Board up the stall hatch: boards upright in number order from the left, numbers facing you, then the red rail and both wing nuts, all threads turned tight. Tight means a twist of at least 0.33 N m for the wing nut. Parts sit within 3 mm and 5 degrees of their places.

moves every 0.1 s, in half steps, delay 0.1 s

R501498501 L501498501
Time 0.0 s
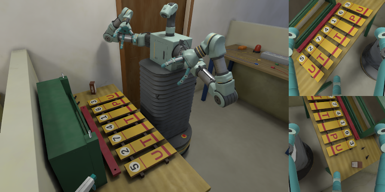C533 R460582554494565424402511518142t500418647i571541647m429541647e421589629 L534590455423563512499480598142t500582647i571459647m429459647e604617434

R501494501 L501492501
R501480501e500486500 L501480501e500482500
R501464504e500468500 L501462504e500464500
R501444504e500448500 L501444504e500446500
R501430504e500436500 L501430504e501432499
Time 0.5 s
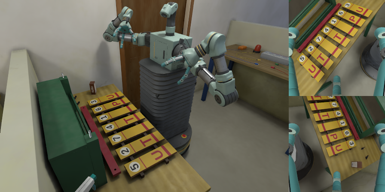C533 R460579554494565425402511518142t500418647i571541647m429541647e421586629 L534588455424563513499480598142t500582647i571459647m429459647e604615434

R501428501e500434500 L501428501e501430499
R501432501e500436500 L501432501e501434499
R501438501e500442500 L501436501e500440500
R501440501e500446500 L500440503e500442500
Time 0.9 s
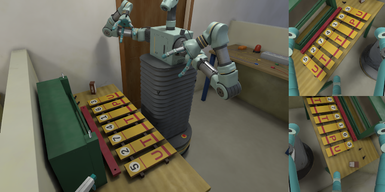C533 R460568554494565425402511518142t500418647i571541647m429541647e421576629 L534577455424563512499480598142t500582647i571459647m429459647e604604434

R501446501e500450500 L500444503e499448501
R501458504e500460503 L500458503e497462503
R501474504e500478506 L503474503
hold
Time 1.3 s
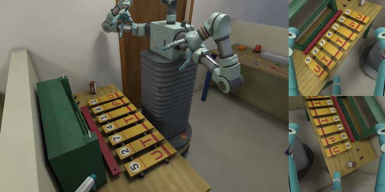C533 R460559554494565425402511518142t500418647i571541647m429541647e421566629 L534568455424563512499480598142t500582647i571459647m429459647e604594434

hold
hold
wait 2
R504500502500498500500
R507502499501496499500
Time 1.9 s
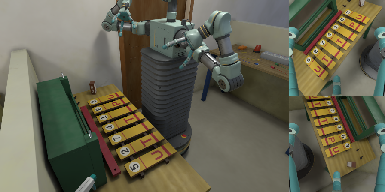C533 R460559555494565425402511518142t500418647i571541647m429541647e421566629 L534567455424563512499480598142t500582647i571459647m429459647e604594434

R510506496500492497500e503506503
R514508495502488496500e501510510
R519512493502482493500e504516516
R524514494502478490500e504522516
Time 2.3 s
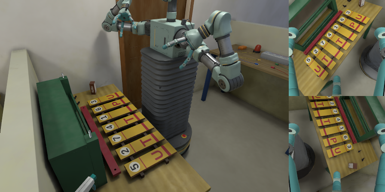C533 R461560554498566425402513513142t500418647i571541647m429541647e421567630 L534567455423563512499480598142t500582647i571459647m429459647e604594435

R529516492500476486500e504526518 L500498503
R534516490499472482500e505528520
R539514488498470477500e508524520
R543512487496468473500e508526523
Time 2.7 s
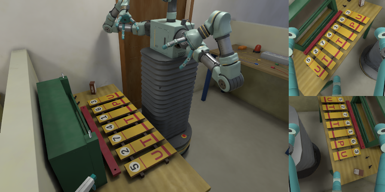C533 R467563551516566426402522498142t500418647i571541647m429541647e422571633 L534567455424563512499480598142t500582647i571459647m429459647e604594434

R546508487492470469500e511528529
R547504486490470463500e510534531
R546494487486472456500e515532533
R541486486483476450500e515536533
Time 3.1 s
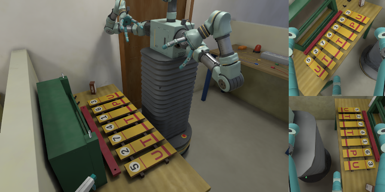C533 R474564549537559428409536483142t500418647i571541647m429541647e423574636 L534567455424563512499480598142t500582647i571459647m429459647e604594434

R533476482480482444500e516536534
R520468478478488439500e517538536
R505462473476496434500e520532536
R484458468475506430500e522534537
